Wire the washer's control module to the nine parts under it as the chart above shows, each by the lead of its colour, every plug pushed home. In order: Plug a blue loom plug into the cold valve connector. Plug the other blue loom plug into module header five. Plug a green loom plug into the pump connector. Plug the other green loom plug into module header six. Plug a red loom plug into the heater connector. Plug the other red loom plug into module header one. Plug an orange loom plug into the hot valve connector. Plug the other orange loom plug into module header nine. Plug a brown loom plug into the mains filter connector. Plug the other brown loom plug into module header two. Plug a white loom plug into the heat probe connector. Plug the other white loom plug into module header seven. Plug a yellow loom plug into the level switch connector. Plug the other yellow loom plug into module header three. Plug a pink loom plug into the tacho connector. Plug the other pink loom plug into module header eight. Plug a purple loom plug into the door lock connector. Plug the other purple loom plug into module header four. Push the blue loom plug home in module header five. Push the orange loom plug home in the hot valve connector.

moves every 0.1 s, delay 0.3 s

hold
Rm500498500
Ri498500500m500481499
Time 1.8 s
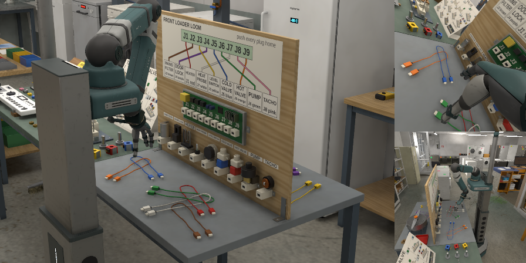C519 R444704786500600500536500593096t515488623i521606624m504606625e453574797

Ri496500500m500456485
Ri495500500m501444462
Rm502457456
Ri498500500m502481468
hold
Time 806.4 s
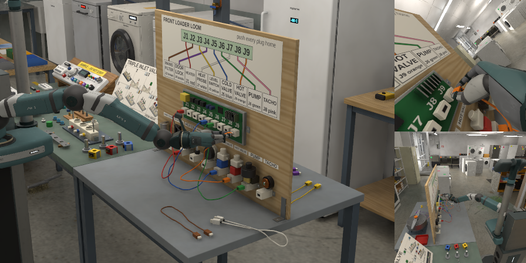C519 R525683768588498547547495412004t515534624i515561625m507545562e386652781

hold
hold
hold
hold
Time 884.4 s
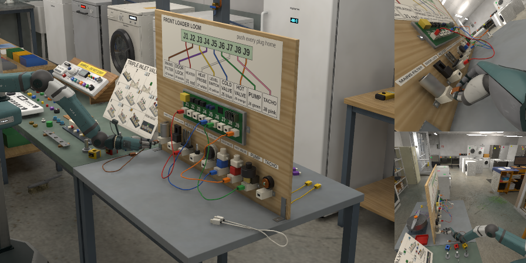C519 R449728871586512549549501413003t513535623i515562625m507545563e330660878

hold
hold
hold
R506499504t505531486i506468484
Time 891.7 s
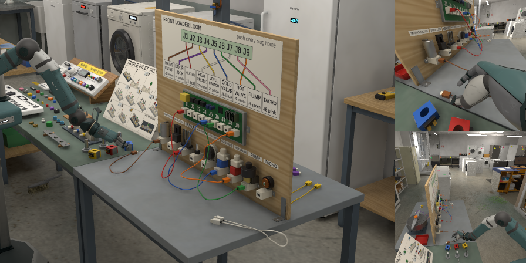C519 R417735877556570545563499423018t515524624i515570626m506544575e319627880

R502506502
hold
hold
hold
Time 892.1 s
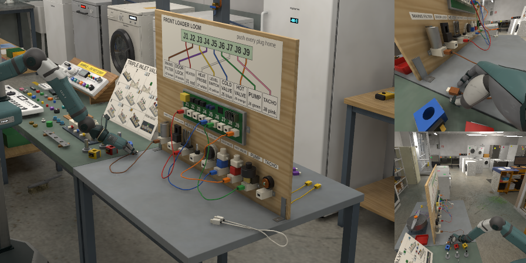C519 R424744880554570546565500424018t515524624i515570626m506544575e324637881

Rt500506500i500495500
hold
Ri500494500
Rt499505500i500494500
Rt499504500i500494500
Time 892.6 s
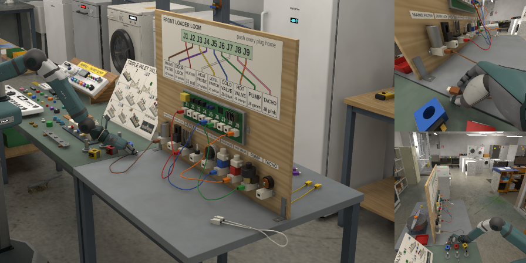C519 R424744881554570547565500424017t516525624i515569626m506544575e324637882

Rt499504500i500494500
Rt499501499i500498499
Rt500505498i501494498m500500499
Rt501509497i502491497m500500497
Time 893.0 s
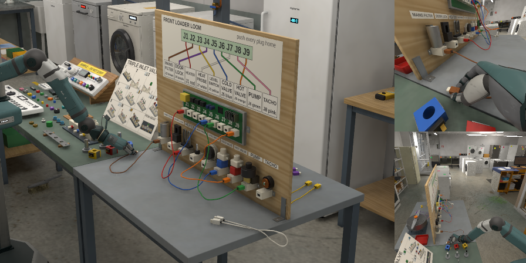C519 R424744881554570547565500424007t516531625i516562626m506544575e324637881

Rt501508498i501493498
Rt500505499i500496499m500500497
Rm500500497
Rm500500497
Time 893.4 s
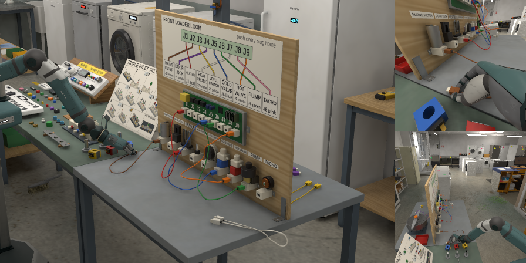C519 R424744880554570547565500424005t515532624i516560625m506544573e324637881

Rt501505499m500500497
hold
R500500494502502498500t501504499m500500498
R499499484504505495500m500500499
R497499475506508492500
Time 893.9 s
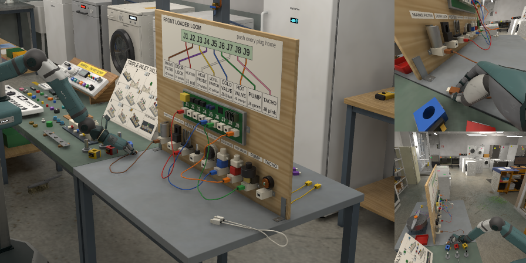C519 R424744880554570547565500424006t515531624i515561626m506544569e324637881

R496499471507509490500
R497499471507509489500
R497498470507509489500
R497499470507509489500
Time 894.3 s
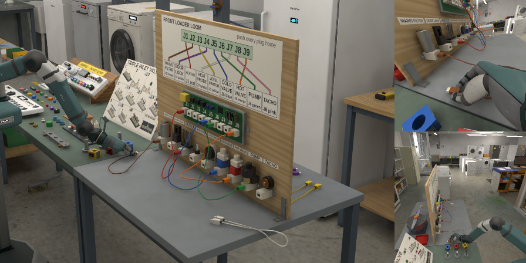C519 R424743874562564546560500420006t516531624i515561626m506544568e324639879

R499500470507508489500
R505503479505506491500
R512508494503502495500
R513508503
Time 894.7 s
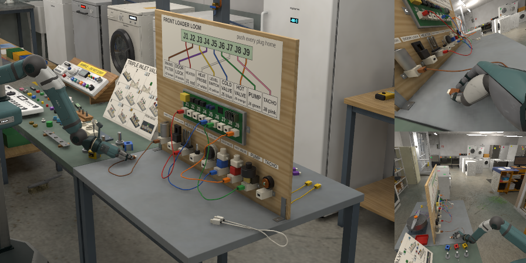C519 R423742862577548542548499412006t516531624i515560626m506544568e325643873

hold
hold
R500502500
hold
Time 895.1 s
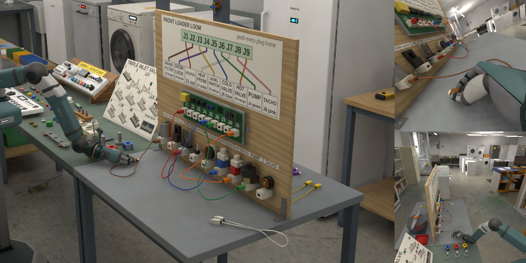C519 R427744858583539541544500410006t517531624i515560626m506544568e327650871

R500501500
R499497499t499509498i501492498m500500501
R498491498t499515495i502486495m500500499
R497477497t500516495i503485494m500500498
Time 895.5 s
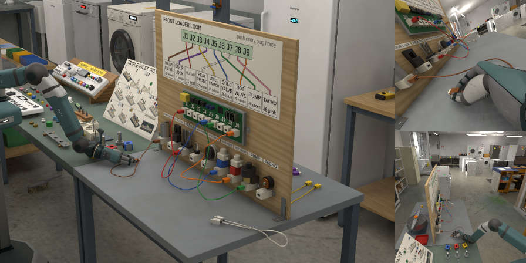C519 R427744858583539541545500410006t517531624i515560626m506544568e327650871

R497461496501501499500t500510498i501490497m500500497
R500449495502501498500t500507498i501493498m500500497
R508441496503501497500m500500497
R513437497504501495500t501508498m500501498
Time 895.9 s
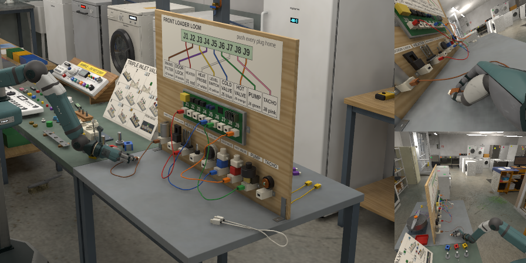C519 R426740857583539541544500410005t515532624i516560625m506544567e326646871

R515437497504501495500
R515437497504501495500t501509498i502491497
R515437497504501495500t500508498i501492498m500500499
R515437497505501495500t501510497i502490497
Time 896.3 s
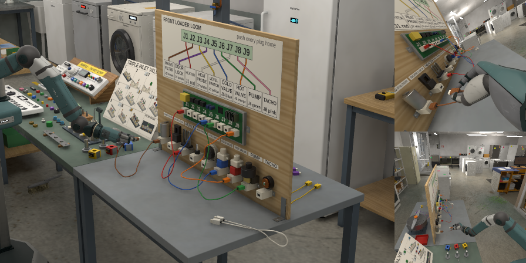C519 R429715855585533540542502409005t515532624i515560626m506544564e319630872

R515437497505501495500t501508498i501492498
R513444497504501495500t501509497i501491497
R510456497503501496500t501510497i501489496
R507472498t501512496i502487495
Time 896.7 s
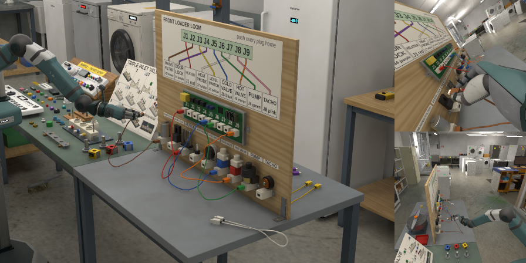C519 R436687854588524541541505409006t515532624i516560626m506545563e312619874

R503489499500500499500t500508498i501492498
R500498499500500499500
R500500500t501508498
R500500500
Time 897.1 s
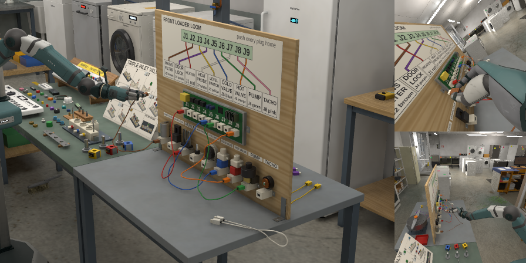C519 R440668853590518541540507409005t516532624i516560625m506545562e308614875

hold
hold
hold
hold
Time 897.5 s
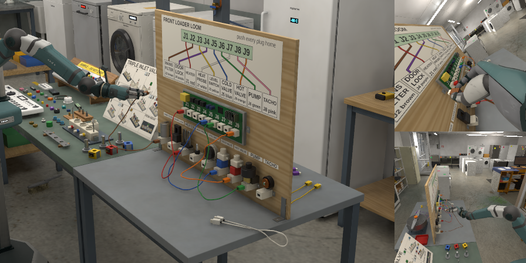C519 R441667853590517541540506409006t516532624i515560626m506545562e308614875

hold
hold
hold
hold
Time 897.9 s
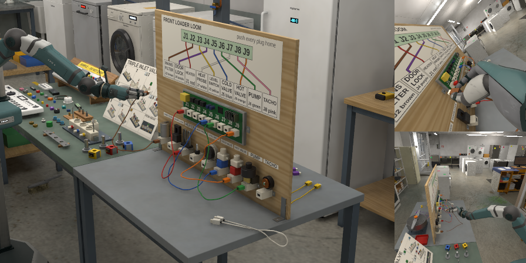C519 R441667852590517541540506409006t516532624i515560626m506545562e308614875

hold
B503500500
B513500498
B527500495
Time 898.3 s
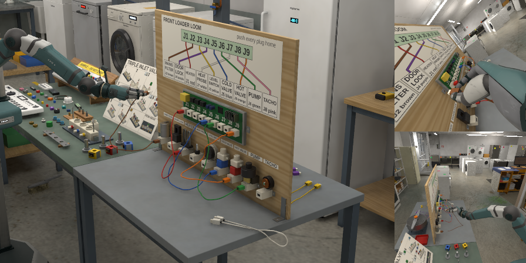C519 R441667852590517541540506409006t516532624i515560626m506545562e308614875

B540500493
B550500491
B557499489
B561499488
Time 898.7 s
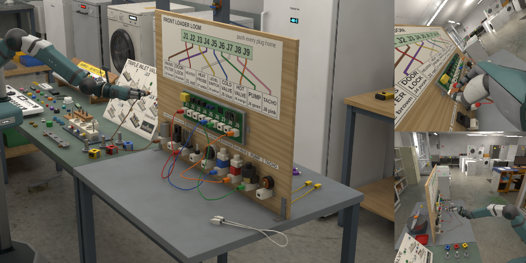C519 R442666850590517540540506408006t516532624i515560626m506545562e311614870

B561499490
B557500492
B550500493
B541500493
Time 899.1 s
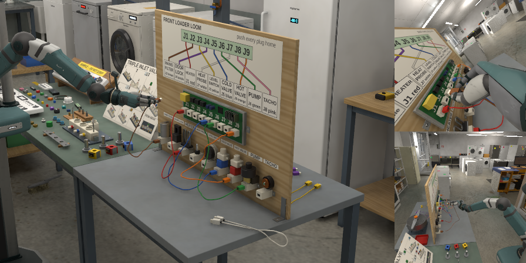C519 R456667821591517537537506407006t516532624i515560626m506545562e324614849

B529500494
B515500497
hold
hold
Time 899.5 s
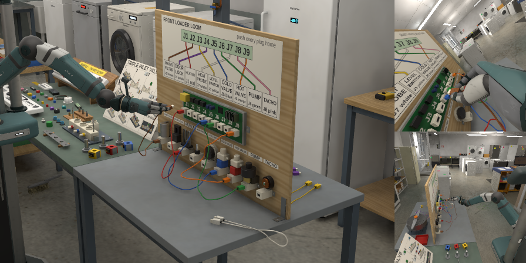C519 R467667801592517536535506407006t516532624i515560626m506545562e336614829

hold
hold
hold
hold
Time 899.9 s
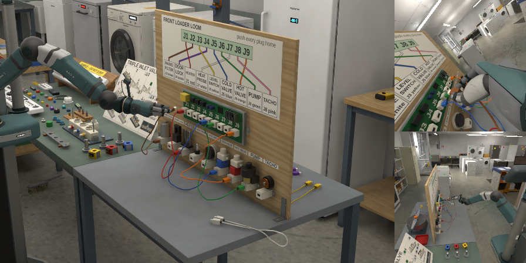C519 R469667795592517535534506406006t516532624i515560626m506545562e338614826

hold
hold
R491505508499499502500
R481511519498497504500
